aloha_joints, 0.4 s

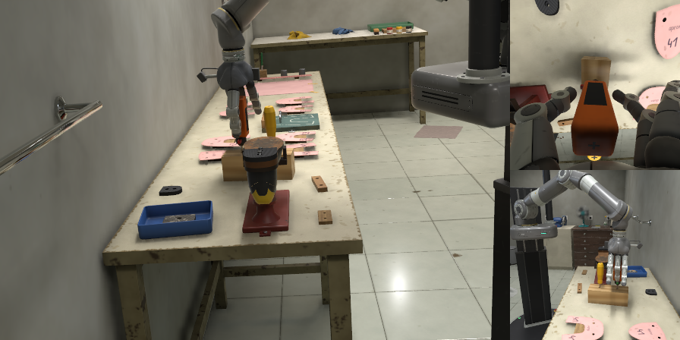R joints -46 59 -23 67 3 68 34, 645 381 148, 1 -1 -100, 86 -51 2, 64, tips 0 -45 176, 30 122 160, 0 42 178, -30 125 157. Torso joints 841. Base. Camera -993 926 518, 91 -32 -28, -35 -93 -8
[-0.796, 1.022, -0.393, 1.164, 0.052, 1.192, 0.590, 0.42, 0.000, -0.045, 0.176, 0.030, 0.122, 0.160, 0.000, 0.042, 0.178, -0.030, 0.125, 0.157, 0.841, 0.000, 0.000, 0.000]

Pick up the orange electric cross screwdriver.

[-0.796, 1.021, -0.393, 1.166, 0.053, 1.192, 0.591, 0.24, 0.000, -0.030, 0.176, 0.030, 0.126, 0.156, 0.000, 0.027, 0.178, -0.030, 0.125, 0.157, 0.841, 0.000, 0.000, 0.000]
